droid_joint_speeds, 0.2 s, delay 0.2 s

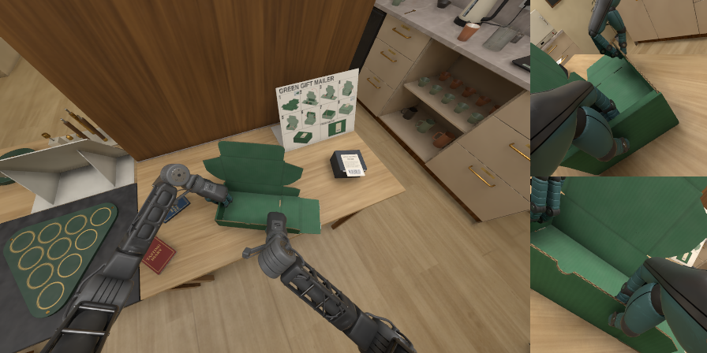R joints 2 13 -50 122 -24 -89 54, 395 -26 835, 9 -1 -100, 99 -11 9, 0, tips 16 39 124, 22 50 126, 5 52 123, -12 52 123. L joints 24 30 -24 91 74 -88 -73, 492 176 830, 2 -5 -100, 11 99 -5, 5, tips 16 -37 124, 23 -57 124, 6 -58 123, -11 -45 57. Torso joints 357. Base. Head 0 60. Camera 227 0 1505, 50 0 -87, 0 -100 0

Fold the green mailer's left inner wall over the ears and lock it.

[0.00, 0.00, 0.00, 0.00, 0.00, 0.00, 0.00, 1.00, 0.000, 0.000, 0.000, 0.000, 0.000, 0.000, 0.000, 0.000, 0.000, 0.000, 0.000, 0.000, -0.03, 0.00, -0.01, -0.01, -0.01, 0.02, -0.02, 1.00, 0.000, 0.000, 0.000, 0.000, 0.000, 0.000, 0.000, 0.000, 0.000, 0.000, 0.000, 0.000, -0.001, 0.000, 0.000, 0.00, 0.00, 0.00]
